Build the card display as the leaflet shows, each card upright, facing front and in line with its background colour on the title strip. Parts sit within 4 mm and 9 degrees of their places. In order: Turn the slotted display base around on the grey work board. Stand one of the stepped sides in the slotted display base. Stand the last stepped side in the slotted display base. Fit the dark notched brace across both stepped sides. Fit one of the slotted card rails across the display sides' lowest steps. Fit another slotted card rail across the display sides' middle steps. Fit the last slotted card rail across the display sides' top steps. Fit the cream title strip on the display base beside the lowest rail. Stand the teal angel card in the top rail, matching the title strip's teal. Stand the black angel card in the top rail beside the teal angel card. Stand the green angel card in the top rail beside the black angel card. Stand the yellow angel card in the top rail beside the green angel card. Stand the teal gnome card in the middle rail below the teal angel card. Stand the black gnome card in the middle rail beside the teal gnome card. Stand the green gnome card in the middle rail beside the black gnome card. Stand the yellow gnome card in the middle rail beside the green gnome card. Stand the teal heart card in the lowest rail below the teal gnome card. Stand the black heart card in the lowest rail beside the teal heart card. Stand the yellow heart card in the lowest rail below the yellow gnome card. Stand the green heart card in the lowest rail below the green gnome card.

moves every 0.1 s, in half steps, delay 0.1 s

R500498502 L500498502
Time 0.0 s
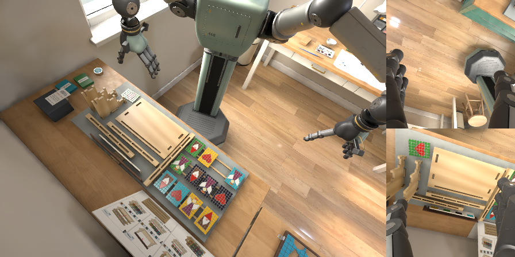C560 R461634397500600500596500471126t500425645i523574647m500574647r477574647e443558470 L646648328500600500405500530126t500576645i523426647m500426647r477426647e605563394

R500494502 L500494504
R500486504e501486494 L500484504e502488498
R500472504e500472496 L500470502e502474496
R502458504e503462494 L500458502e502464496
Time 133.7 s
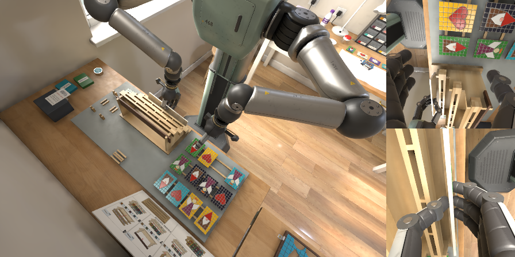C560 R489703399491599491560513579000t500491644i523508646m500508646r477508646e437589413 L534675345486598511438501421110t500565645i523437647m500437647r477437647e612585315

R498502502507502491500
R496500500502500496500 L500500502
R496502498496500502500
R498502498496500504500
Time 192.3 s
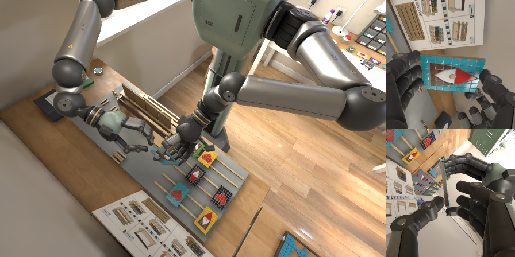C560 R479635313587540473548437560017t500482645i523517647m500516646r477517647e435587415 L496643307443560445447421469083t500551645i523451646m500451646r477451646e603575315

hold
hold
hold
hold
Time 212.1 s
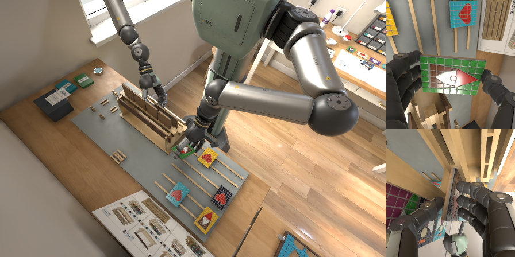C560 R477676381532566432577524559018t500481644i523517646m500517646r477517646e416596486 L511673326468588466435453440083t500552645i523452647m500452646r477452647e591582314

R483426508502500498500 L463414451471510523500e528474501
R490414499502498496500 L464416449471510523500e534480502
R498410480505498491500 L466418450473510523500
R503418460510498487500 L469426454476508519500
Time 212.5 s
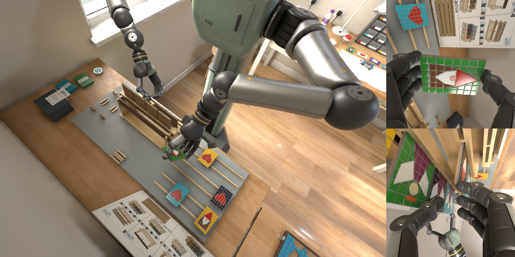C560 R474660382534565432577522560018t500481645i523517646m500517646r477517646e417589494 L502655314452573451441432457083t500552645i523452647m500452646r477452647e597576314

R505434436514496482500 L476442463480506516500
R505452418517494474500 L483460474484504512500
R505464408520492470500 L493480487
R505470406520492470500e499482387
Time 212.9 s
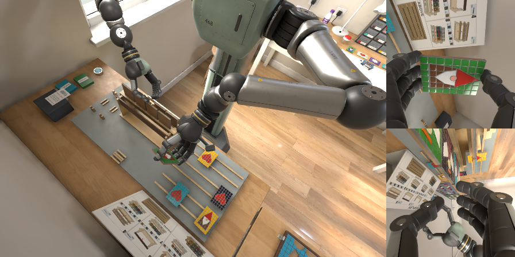C560 R475647367547566441577502564018t500481645i523517646m500517646r477517646e415582481 L496643307443560445447421469083t500552645i523452647m500452646r477452647e604575315

R507476406518494470500e505486390 L502498504
R507480408518494470500e510500394
R507480408520494468500e517512391
R507480406520494468500e525516388
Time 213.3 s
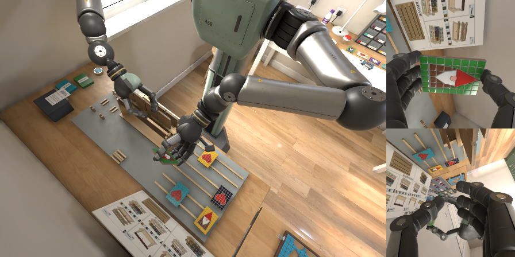C560 R476642346565560454570474566018t500481645i523517646m500517646r477517646e415579457 L496643307443560445447421469083t500552645i523452647m500452646r477452647e604575315

R507482406520494470500
R505484408518494470500
R504484412517496472500
R505486420517496476500
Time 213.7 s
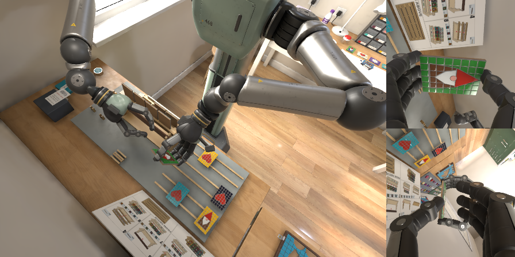C560 R477638325581549466558449564018t500481645i523517646m500517646r477517646e423583433 L496643306443560445447421469083t500552645i523452647m500452646r477452647e604575315

R505486440510496481500 L502496504
R504490464506498487500
R500492486
R498496500500502498500
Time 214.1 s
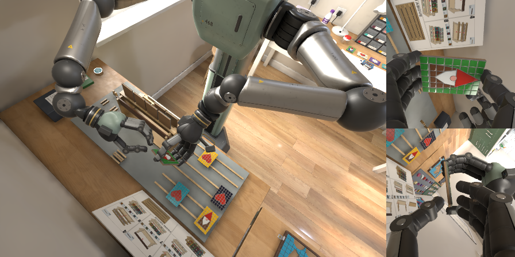C560 R478635313587540473548437561018t500481645i523517646m500517646r477517646e435586415 L497643306442560445447421469083t500552645i523452647m500452646r477452647e604575315

hold
hold
hold
hold
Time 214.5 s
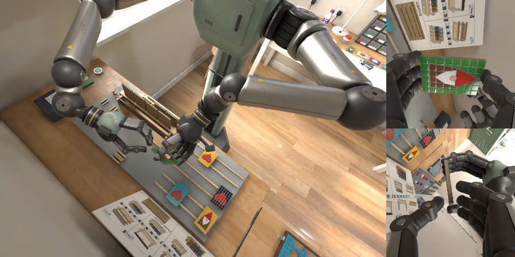C560 R478635313587540472548437560018t500481645i523517646m500517646r477517646e435587415 L496643307442560445447421469083t500552645i523452647m500452646r477452647e604575315

R502500502 L500498504
R500500504
hold
L500498504
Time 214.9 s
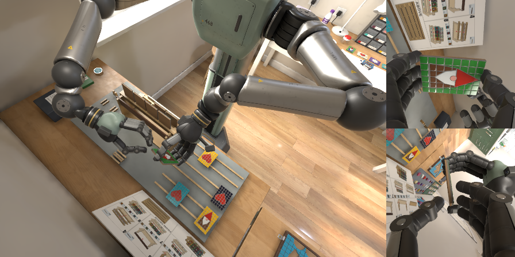C560 R478635313587540472548437560018t500481645i523517646m500517646r477517646e435587414 L496643307442560445447421469083t500552645i523452647m500452646r477452647e604575315

R502498504
hold
R508500503
R516506498
R531514493t500502500i500498500m500498500r500498500
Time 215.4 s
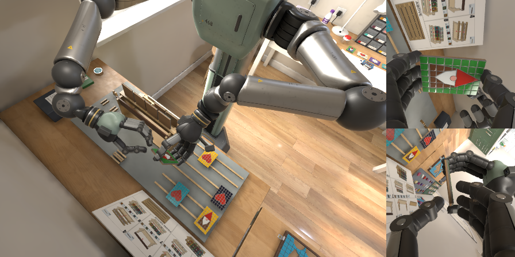C560 R478636313587540472548437560018t500481645i523517646m500517646r477517646e435587415 L496643307442560445447421469083t500552645i523452647m500452646r477452647e604575315

R546520489t500505498i500498499m500497499r500497499
R548520487t500500501i500499500m500499500r500499500
R537516490t500502500i500499500m500499500r500499500
R523508497t500508497i500496499m500496499r500496499
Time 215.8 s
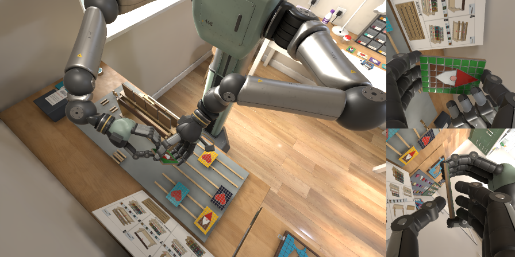C560 R486640310587540472548437560013t500484644i523515646m500515646r477515646e438590412 L496643307442560445447421469083t500552645i523452647m500452646r477452647e604575315

R512502501500500500500t500502500i500498500m500498500r500498500
R506500503t500503501i500496501m500496501r500496501
Rt500496502m500497501r500497501
Ri500496500m500496500r500496500
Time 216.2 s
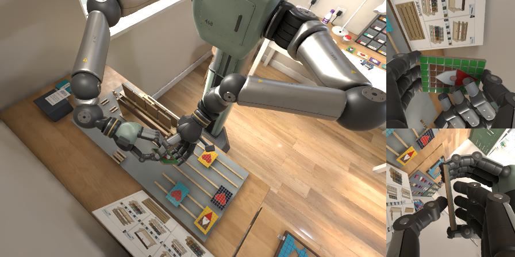C560 R490641309587540472548436560009t500486644i523513646m500513646r477513646e439591410 L496643307442560445447421469083t500552645i523452647m500452646r477452647e604575315

Ri500494500m500494500r500494500
R499498506m500495500r500495500 L499498506t500483500i500509500m500509500r500509500
R497498508i500495500m500495500r500495500 L497498508t500500499i500500501m500500501r500500501
Rt500510497i500496498m500496498r500496498 Lt500501500i500499500m500499500r500499500
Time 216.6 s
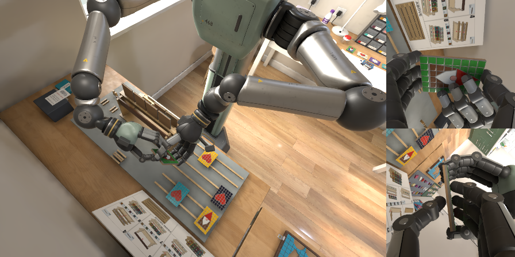C560 R490641309587540472548436560007t500484645i523508647m500508647r477508647e439591410 L496643307442560445447421469083t500552645i523452647m500452646r477452647e603575315

Rt500520491i500492495m500491495r500491495
Rt500528485i500488493m500487492r500487492 Lt500500501i500500499m500500499r500500499
Rt500525486r500486493 Lt500501500i500499500m500499500r500499500
R497500506t500525486i500486493m500486493r500485493 L505496507t500504500i500495500m500495500r500495500
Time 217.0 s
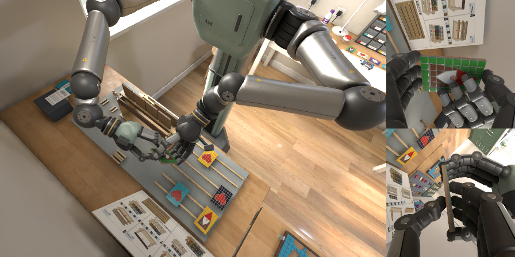C560 R489641309587540472548437560002t500487644i523506646m500506646r477506646e439591411 L496643307442560445447421469087t500555645i523450647m500450646r477450647e603575314

R491502509 L509490511t500505500i500494500m500494500r500494500
R477504522496500504500 L511490511504496502500t500503500i500496500m500496500r500496500
R461504540491498509500 L513494506510490503500t500501500
R447500560486498513500 L512506497516484504500t500499500
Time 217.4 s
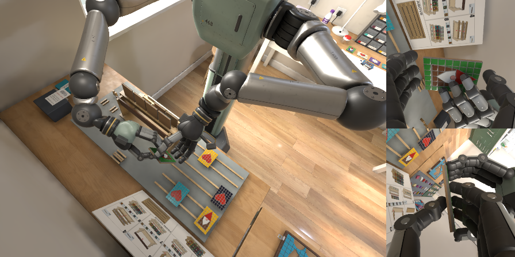C560 R487642311587541472549438561001t500488644i523506646m500506646r477506646e437591413 L498642308443560445448421467096t500559645i523445647m500445647r477445647e604574315

R441496578482498518500 L507520489520478504500
R439496592477496524500 L504530480523474507500
R443492596477496524500 L505532476523474507500
R450492601477496526500e454460605 L507532475523472507500e490510499
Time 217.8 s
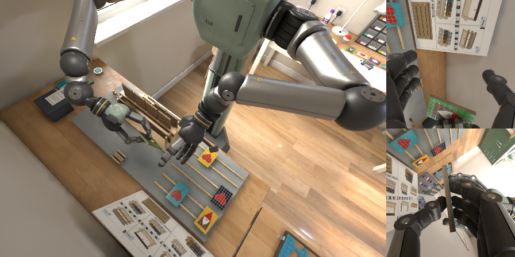C560 R475643326581548467556454569001t500488644i523506646m500506646r477506646e425586430 L499647305449566446458425449095t500558645i523445647m500445647r477445647e603576314

R462492602475496525500e463460609 L509532477523472507500
R468492605475496525500e475470610 L509530477523470507500
R475494608475494525500 L509532477521470506500
R484494607475494525500 L510532479521470506500
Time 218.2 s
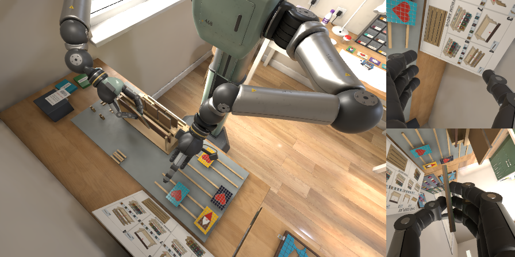C560 R465642348571556459561479577001t500488644i523506646m500506646r477506646e416578456 L501654299457574448475435428095t500558645i523445647m500445647r477445647e601578314

R491494610477496526500 L510530479521470508500
R500498609477496524500 L513530477519470508500
R508508604477496524500 L514530480519470506500
R511528594480496520500 L514528480519468506500
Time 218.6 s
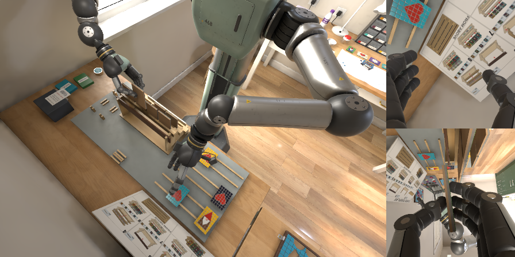C560 R462641372561561449560506580001t500488644i523506646m500506646r477506646e415577484 L503662294464580452497447415095t500558645i523445647m500445647r477445647e600582314

R513552580484496516500 L514530480519468506500
R513574562488496513500 L512530479517468506500
R513590544491498511500 L514530480517468506500
R510594531493500507500 L516528480517468508500
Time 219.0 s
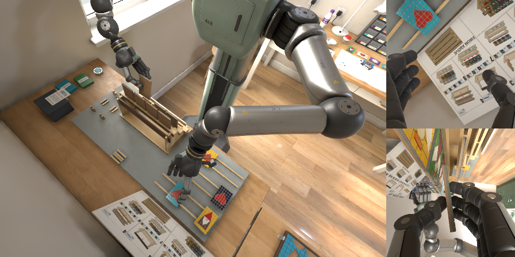C560 R464652389554561443556524579001t500488644i523506646m500506646r477506646e420584504 L506668290471585456520460411095t500558645i523445647m500445647r477445647e598586314

R510590521495500506500 L516528482515466506500e488510499
R507572511e492516479 L518526484515466506500
R506552505e494520481 L518526484515466506500
R504528500e496518485 L518526484515468506500
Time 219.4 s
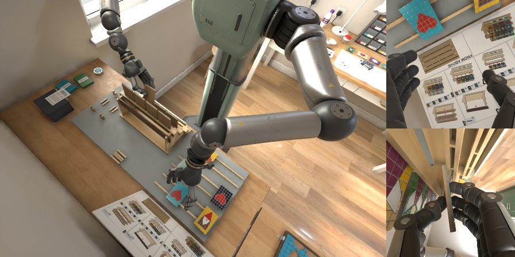C560 R466672394552561440555530578001t500488644i523506646m500506646r477506646e420589503 L509675286478589460545473415095t500558645i523445647m500445647r477445647e596589314

R502508500 L518522484513466506500
L520524486513466506500
L518524486513466506500
L518524486513466506500
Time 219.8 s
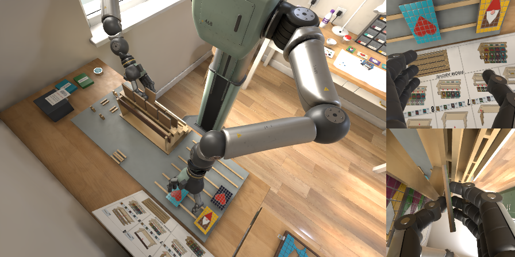C560 R466676394552561440555530578001t500488644i523506646m500506646r477506646e420591502 L512681282484592466566484427095t500558645i523445647m500445647r477445647e595593314

L517522488511466505500
L519522488511464505500
L519522488511464505500
L520520486511464505500
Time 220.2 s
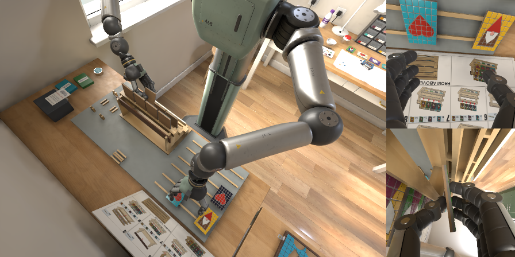C560 R466676394552561440555530578001t500488644i523506646m500506646r477506646e420591502 L516687279488595471584494446095t500558645i523445647m500445647r477445647e594596314

L521520488512466503500e486510502
L519520488510466503500e488510503
L519520490510464503500e488514503
L519520490510464503500e488514503
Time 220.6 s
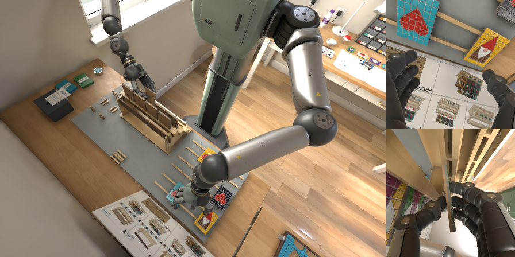C560 R466676394552561440555530578001t500488644i523506646m500506646r477506646e420591502 L520691276492597477595500470095t500558645i523445647m500445647r477445647e592599315

L519516490510464503500
L521516490510464503500
L519516490508464503500
L519516490508464503500
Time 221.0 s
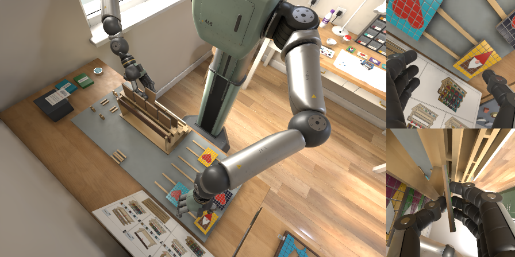C560 R466676394552561440555530578001t500488644i523506646m500506646r477506646e420591502 L524696273496598483600504498095t500558645i523445647m500445647r477445647e591602315

L519514492508464503500
L521516492508464503500
L521514492508464503500
L519512492508462503500
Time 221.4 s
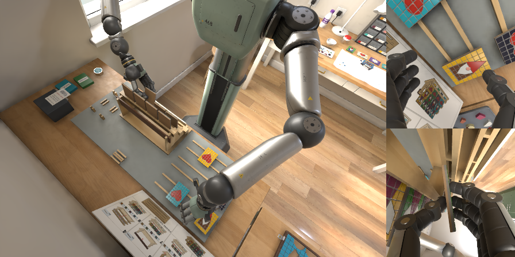C560 R466676394552561440555530578001t500488644i523506646m500506646r477506646e420591502 L528700271498599488596505526095t500558645i523445647m500445647r477445647e589605316

L519514492508462503500
L521514492506464501500
L519510492506464501500
L517510494506464501500
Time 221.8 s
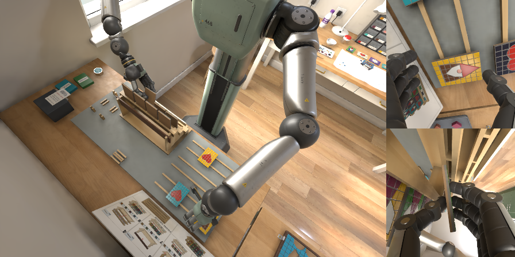C560 R466676394552561440555530578001t500488644i523506646m500506646r477506646e420591502 L532703269499600494585504552095t500558645i523445647m500445647r477445647e588607317

L519510496506466501500
L515508496506472503500
L510504497504480502500
L508502501502488500500
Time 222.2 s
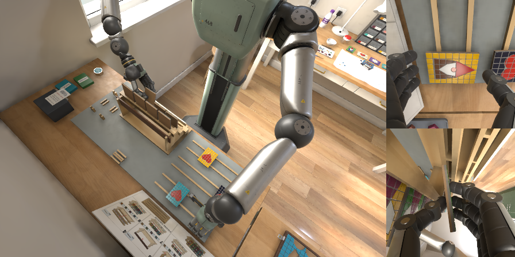C560 R466676394552561440555530578001t500488644i523506646m500506646r477506646e420591502 L535705267499600498569502572095t500558645i523445647m500445647r477445647e585609318

hold
hold
hold
hold
L504498500
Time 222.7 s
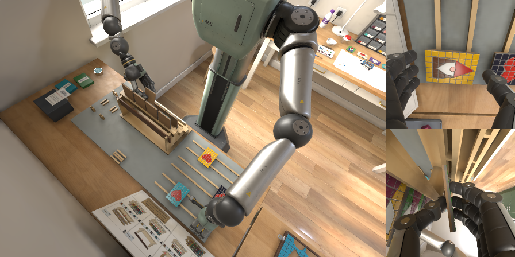C560 R466676394552561440555530578001t500488644i523506646m500506646r477506646e420591502 L536706267499600499565501576095t500558645i523445647m500445647r477445647e585610318

R504498500 L504496500
hold
hold
hold
R504502502498500500500 L504506502
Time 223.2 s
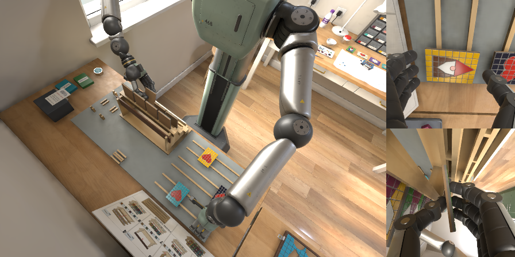C560 R466676394552561440555530578001t500488644i523506646m500506646r477506646e420591502 L536706267499600499565501576095t500558645i523445647m500445647r477445647e585610318

R507504505 L504514502498500500500
R506508505498502502500 L504522504
R504508502 L504526504
R501504506500498500500 L502522502
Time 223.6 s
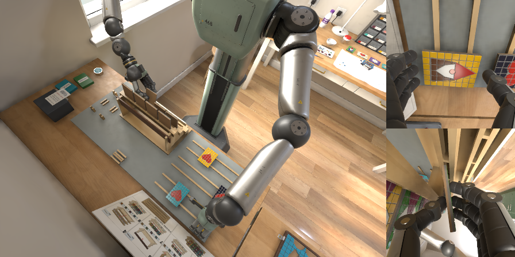C560 R467677394551561439555531577001t500488644i523506646m500506646r477506646e420592502 L536710267499600499565502576095t500558645i523445647m500445647r477445647e585611318

R501502510 L502512502t500498500i500502500m500502500r500502500
R500500504512498497500 L502506502t500494500i500505500m500505500r500505500
R501500494525498497500 L504504502m500505500
R502500486522504501500 Li500505500m500505500r500505500
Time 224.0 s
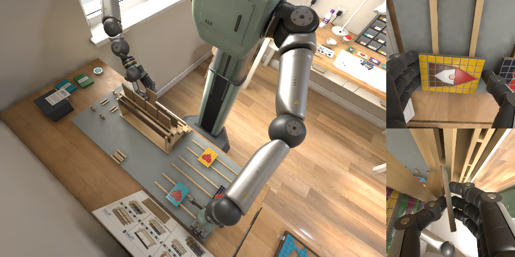C560 R466678395553564444555525580001t500488644i523506646m500506646r477506646e419592501 L536712267499600498565502576090t500555645i523448647m500448646r477448647e583613319

R501502488514510504500 Li500505500m500505500r500505500
R503500494 Lt500502500i500505500m500501500r500499500
Lt500495500i500503500m500503500r500502500
Lt500482500i500507500m500508500r500508500
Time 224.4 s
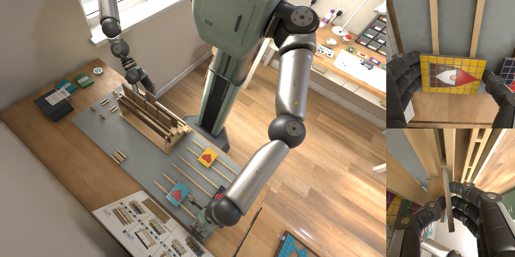C560 R466679393550569448558518580001t500488644i523506646m500506646r477506646e418591496 L536713267499600499565502576087t500555645i523451646m500450646r477449647e583613319

Lt500470498i500513500m500514500r500515500
Lt500468497i500515500m500516500r500516500
Lt500467496i500518499m500519499r500519499
R502500500500504500500t500519491i500490496m500490496r500488495 Li500518499
R500504498498514502500t500507498i500496499m500496499r500496499 L502490502
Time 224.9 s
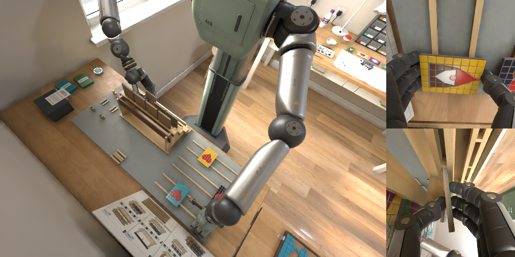C560 R466679393550569448558519580001t500488644i523506646m500506646r477506646e418591496 L536713267499600499565502576083t500552645i523451646m500451646r477451647e583613319

R499508494494522501500t500499500i500501500m500501500r500501500 L500480502498504500500
R499506494494524499500 L498472504498512500500
R496500496496520500500t500500499r500501500 L493470507496520500500
R496498496498516500500i500501500m500501500r500501500 L489474507494526499500
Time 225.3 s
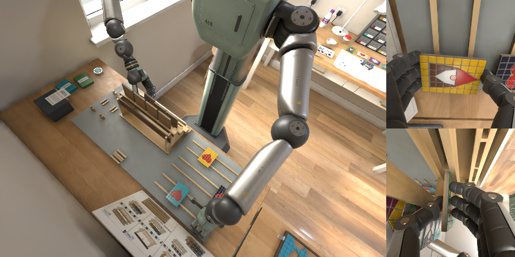C560 R466680391542568440568521571005t500485645i523507646m500507646r477507646e419592498 L536710267499600498568502573083t500552645i523452646m500452646r477451647e585612318

R496496496498516502500t500501499r500501500 L487482507494532499500e501484494
R498496500496514504500t500497499i500504500m500504500r500504500 L485486506494536499500
R498494504494510503500t500495500i500508500m500509500r500508500 L485484506494538499500
R497488508496506504500t500494500i500508499m500509500 L485484508492538499500
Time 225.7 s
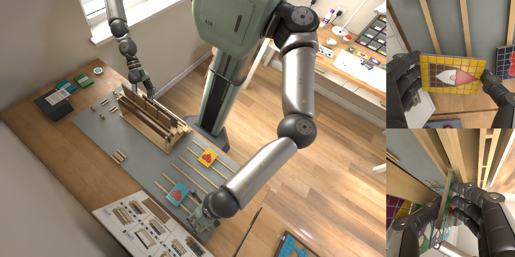C560 R464680390534567434575523562008t500484644i523510647m500509646r477509646e419593501 L533705268499600493584505555083t500552645i523452646m500452646r477451647e587608317

R493480511t500496500i500505500m500505500 L485484510492536499500
R484460514500500500500t500499500 L483484508492536499500
R482442516t500501500 L483484508492536497500
R487426509502500498500 L483482510492536497500
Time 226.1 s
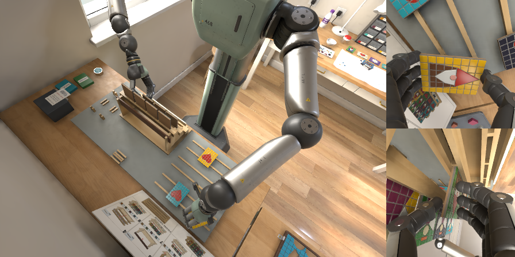C560 R462675392532566432577525559020t500479644i523517646m500517646r477516647e422592507 L529702270497599488596506529083t500552645i523452646m500452646r477451647e589606316

R494412495502498496500t500502500i500499500 L483480510490536499500
R503410476505496491500t500502500 L485480508490536499500
R511420455510496487500 L485482508492536497500
R516438429512496481500e460472409 L483482508490536497500e494494497
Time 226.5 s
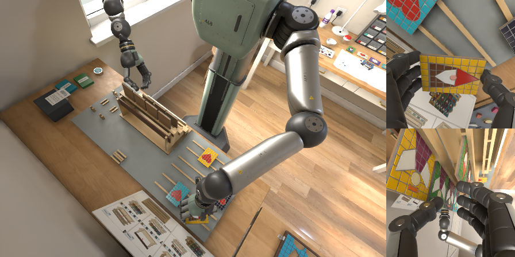C560 R460657391535566433577521561019t500481644i523517646m500517646r477516647e424588511 L525699272495598482600505501083t500552645i523452646m500452646r477451647e591604316

R518454410515496476500e459468381 L483482510490536497500e498480496
R521466402517494472500 L483480510490536497500
R526470398520494470500 L484476512488536497500
R526476398519494472500 L486476513488534497500
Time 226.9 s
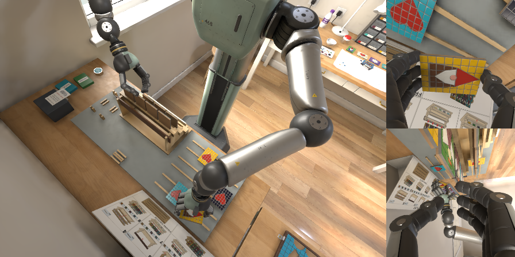C560 R464646373549566442576500565018t500481644i523516646m500517646r477516647e416582488 L520695273492597477596501473083t500552645i523452646m500452646r477451647e592600315

R526478398517494472500 L486478515488534497500
R526482396518494470500 L482476514488536497500
R526484396518494470500 L482476514489536495500
R524482396517494472500 L484474514489534495500
